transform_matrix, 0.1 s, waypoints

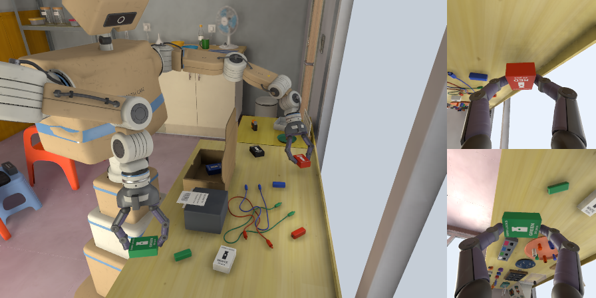R 372 -342 113, 12 -20 -97, 85 52 0, 58, tips 0 -38 146, 0 37 146. L 624 298 57, 38 -45 -81, 76 65 0, 37, tips 0 27 146, 0 -27 146. Base. Camera 748 -721 633, -36 80 -48, 91 41 0
right matrix: -0.507 0.853 0.125 0.372 0.829 0.522 -0.201 -0.342 -0.237 0.001 -0.971 0.113; gripper: 0.058; thumb: 0.000 -0.038 0.146; index: 0.000 0.037 0.146
left matrix: -0.522 0.764 0.379 0.624 0.619 0.645 -0.449 0.298 -0.587 0.001 -0.809 0.057; gripper: 0.037; thumb: 0.000 0.027 0.146; index: 0.000 -0.027 0.146
base: 0.000 0.000 0.000

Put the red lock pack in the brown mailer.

right matrix: -0.517 0.846 0.128 0.373 0.821 0.533 -0.204 -0.343 -0.240 0.000 -0.971 0.113; gripper: 0.043; thumb: 0.000 -0.027 0.144; index: 0.000 0.021 0.143
left matrix: -0.527 0.759 0.382 0.623 0.614 0.651 -0.446 0.298 -0.588 0.000 -0.809 0.079; gripper: 0.022; thumb: 0.000 0.015 0.143; index: 0.000 -0.012 0.142
base: 0.001 0.000 0.000
